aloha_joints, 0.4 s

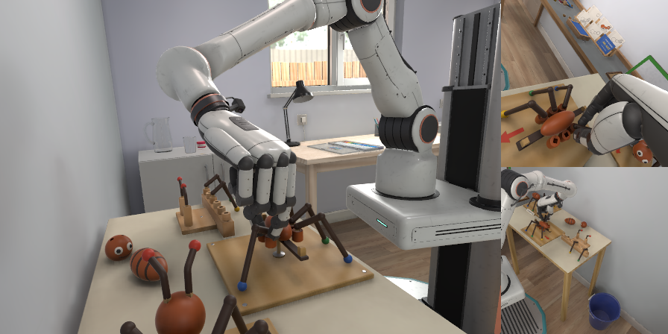R joints -20 30 86 8 99 -156, 509 312 795, -1 8 -100, -69 73 6, 0, tips 22 54 177, 23 81 178, 9 64 89, -14 61 80, -31 59 73. Torso joints 315. Base. Camera 582 763 992, -12 -97 -21, -99 13 -5
[-0.357, 0.516, 1.510, 0.146, 1.721, -2.720, 0.00, 0.022, 0.054, 0.177, 0.023, 0.081, 0.178, 0.009, 0.064, 0.089, -0.014, 0.061, 0.080, -0.031, 0.059, 0.073, 0.315, 0.000, 0.000, 0.000]

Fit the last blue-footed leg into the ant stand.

[-0.357, 0.517, 1.512, 0.146, 1.719, -2.720, 0.02, 0.022, 0.050, 0.177, 0.022, 0.085, 0.178, 0.009, 0.064, 0.090, -0.014, 0.062, 0.079, -0.031, 0.059, 0.074, 0.315, 0.000, 0.000, 0.000]
